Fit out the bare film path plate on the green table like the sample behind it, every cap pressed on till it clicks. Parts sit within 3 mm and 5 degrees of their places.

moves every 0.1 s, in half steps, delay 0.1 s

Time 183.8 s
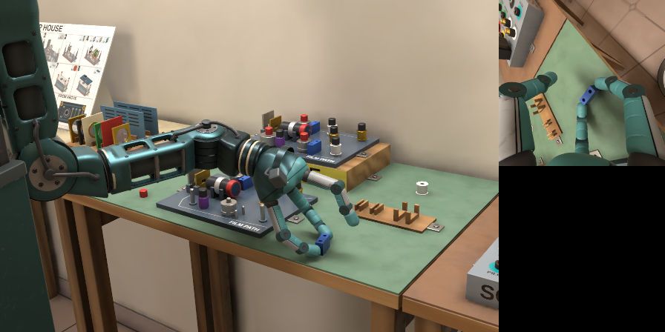C520 R527614474559576471432565533062t500448652i528516653m472516653e425575464

R504500498510500518500
R507500496512500526500
R507500496513500529500
R507500496514500531500
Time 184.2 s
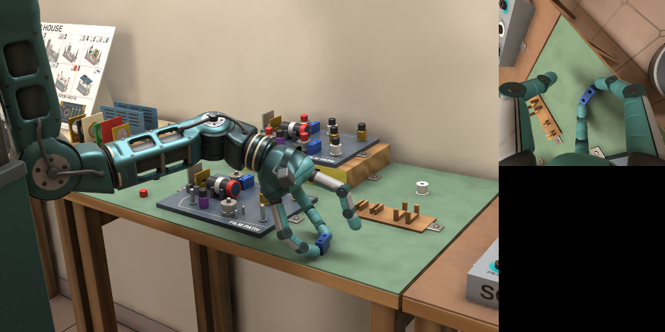C520 R528615474549584476425555536062t500448652i528516653m472516653e427575465

R508500498516500530500
R508502498516500530500
R507502496515500533500
R505502497515500533500
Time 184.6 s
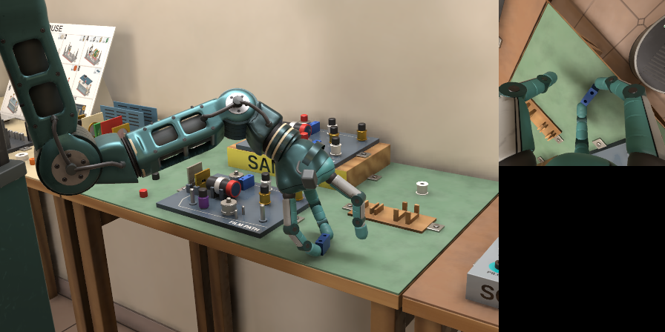C520 R529615473530594486415533541062t500448652i528516653m472516653e435574467

R505502497514500531500
R505502497513500527500
R505502497512500523500
R504502500509500516500
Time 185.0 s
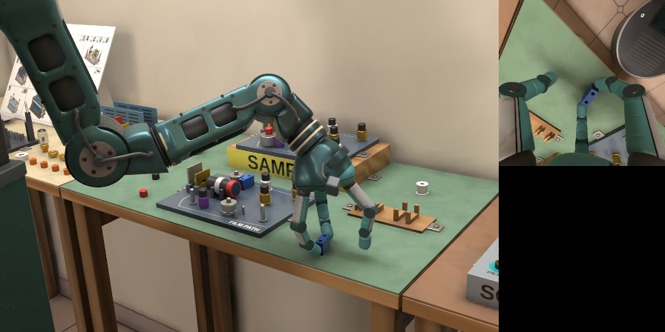C520 R529616473508600496410509543062t500448652i528516653m472516653e446572468

R502502499505500509500
hold
hold
R496500502
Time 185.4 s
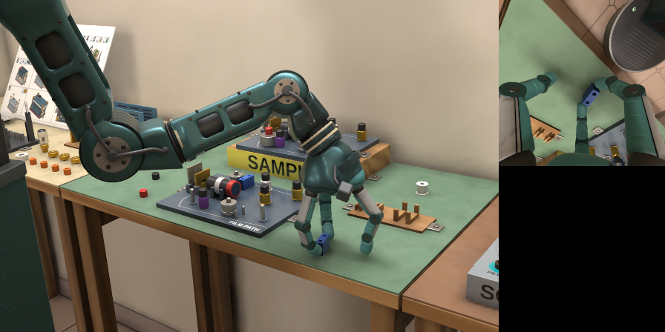C520 R530616473500600500410500543062t500448652i528516653m472516653e450571468

R494500501
hold
hold
hold
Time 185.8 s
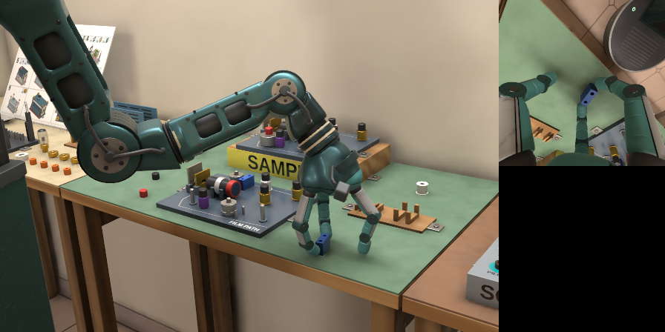C520 R529616473500600500410500543062t500448652i528516653m472516653e449571468

Ri496498500m503498500
hold
Rm504498500
Ri496498500m504498500
hold
Ri497498500m503498500
